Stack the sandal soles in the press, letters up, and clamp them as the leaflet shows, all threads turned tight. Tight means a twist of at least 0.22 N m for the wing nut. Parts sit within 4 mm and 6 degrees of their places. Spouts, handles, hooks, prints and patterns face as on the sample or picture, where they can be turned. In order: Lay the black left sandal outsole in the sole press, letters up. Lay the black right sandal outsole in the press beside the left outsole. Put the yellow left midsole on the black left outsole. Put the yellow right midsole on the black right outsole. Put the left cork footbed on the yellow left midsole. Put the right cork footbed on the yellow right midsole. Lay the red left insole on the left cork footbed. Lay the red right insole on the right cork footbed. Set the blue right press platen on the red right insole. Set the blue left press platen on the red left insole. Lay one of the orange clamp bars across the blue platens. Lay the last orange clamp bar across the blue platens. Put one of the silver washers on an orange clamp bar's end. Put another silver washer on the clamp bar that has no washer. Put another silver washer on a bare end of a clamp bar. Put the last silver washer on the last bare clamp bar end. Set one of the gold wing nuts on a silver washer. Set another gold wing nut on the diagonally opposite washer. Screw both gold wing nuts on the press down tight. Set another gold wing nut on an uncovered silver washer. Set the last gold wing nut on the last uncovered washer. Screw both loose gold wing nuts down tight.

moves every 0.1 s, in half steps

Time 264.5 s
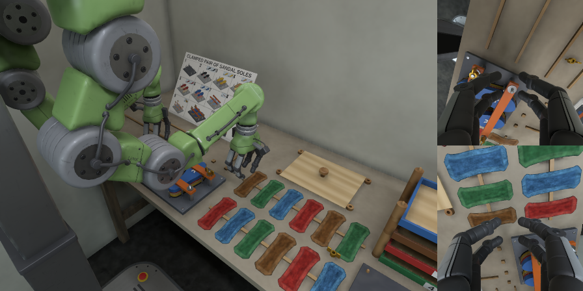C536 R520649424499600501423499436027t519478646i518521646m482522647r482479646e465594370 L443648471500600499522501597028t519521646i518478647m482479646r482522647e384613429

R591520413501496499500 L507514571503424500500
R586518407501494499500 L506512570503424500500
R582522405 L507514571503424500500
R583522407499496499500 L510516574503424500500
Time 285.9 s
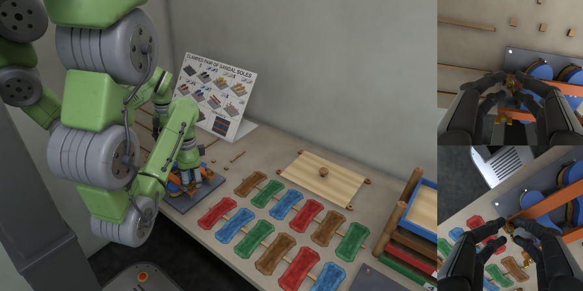C536 R475653416500600500467500595013t519486647i518514646m482513647r482486646e452609344 L451653467499600500583501445013t519515647i518486647m482485647r482514646e386610430

R499466499500454500500m500499499 L499464499501454499500
R499474499500422500500 L499472499501422499500r500501500
R499490499500394500500t500499500m500502500 L499490499500394500500i500499500r500501500
R499498499500382500500 L500500500500384500500i500497501
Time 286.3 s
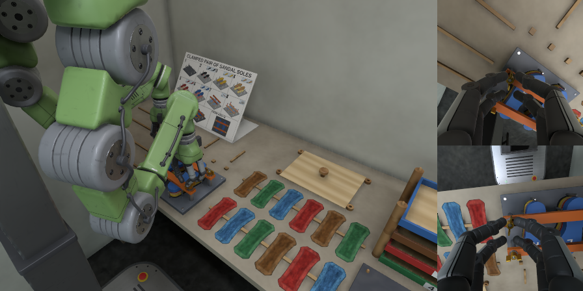C536 R475649416500600500423500564011t518487646i518514646m482512646r482486646e452606345 L451649467500600501600500496010t519515647i518489646m482485647r482514646e387610431

R500500500500380500500e500494497 L500500500500380500500e501500501
R500500500500380500500 L500500500500380500500
R500500500500380500500 L499500499500380500500
R499500499499380499500 L499500499501380499500
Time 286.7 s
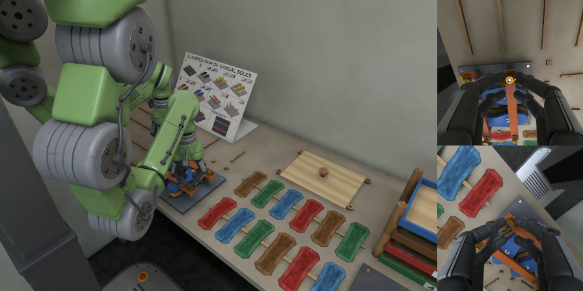C536 R475649416500600500402500480012t518486646i518514646m482514646r482486646e452604345 L451649467500600500566500575013t519515647i518486647m482485647r482514646e388611431

R497498500501380499500 L499498499501382499500
R499498499500380500500 L499498499500382500500
R499500499500382500500e497470494 L499500499500380500500
R499500499500382500500 L500500500500380500500
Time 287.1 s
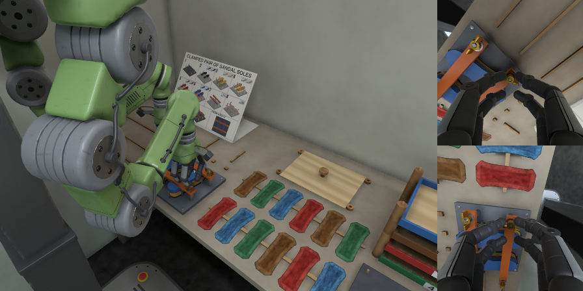C536 R475649416500600500455500411012t518486646i518514646m482514646r482486646e452599344 L451649467500600501482499598013t519515647i518486647m482485647r482514646e388613431

R499500499500380500500 L500500500499380499500
R499504499501380499500 L499506499501380499500
R499512499501396499500 L499512499500396500500
R499520499500480500500 L499520499500480500500
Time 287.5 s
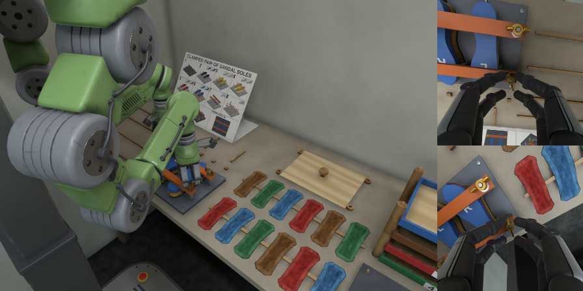C536 R475650416501600500537500407012t518486646i518514646m482514646r482486646e451595343 L451650467500600501414499552013t519515647i518486647m482485647r482514646e389615431

R499526499501570501500 L499526501500570500500
R500518500500612500500 L500518500500612500500
R500506500500620500500t500500501m500499500 L499506499500620500500
R499500499500620500500 L499500499500620500500
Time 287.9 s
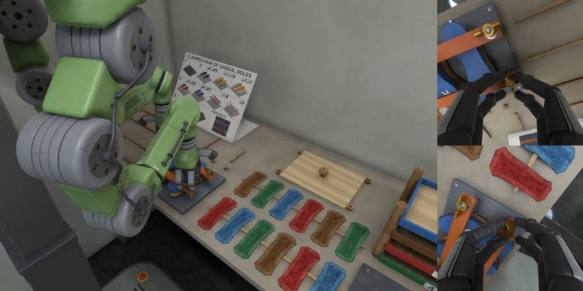C536 R475654416500600500471500404013t518485646i518514646m482516647r482486646e451599343 L451654467500600501465499594015t519515647i518484647m482485647r482516647e388615431

R497500500500620500500t500503499i500496499m500495498r500504499 L499500499500620500500i500502499r500498500
R499500501500620500500t500507497i500490497m500489496r500509497 L497500500500620500500i500503499
R500500500500620500500t500508496i500490496r500510496 L497500500500620500500
R500500500500620500500t500506498i500494498m500492497r500506498 L499500501500620500500i500504499r500497500
